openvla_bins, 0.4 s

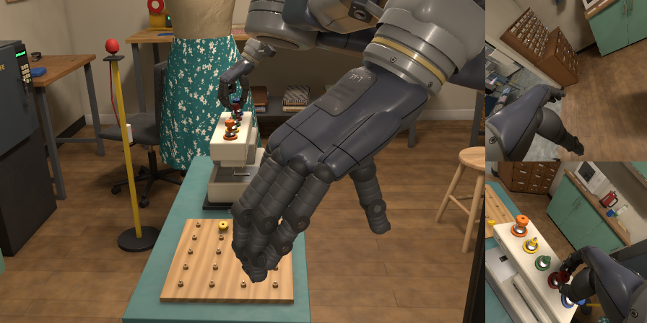R -23 -171 1472, 4 92 39, -95 15 -26, 17, tips 15 30 124, 24 62 126, 5 62 125, -10 40 60, -21 40 54. L 59 60 392, 4 92 39, 95 -16 27, 96, tips 15 12 123, 21 -106 124, 4 -106 125, -13 -107 122, -28 -104 102. Base. Camera 661, -4 -92 -39

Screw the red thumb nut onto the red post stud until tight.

128 128 128 131 215 164 3 129 129 128 128 128 128 128 127 128 128 128 127 127 129 126 128 128 128 128 128 128 255 128 128 128 128 128 128 128 128 128 128 128 128 128 128 128 128 128 128
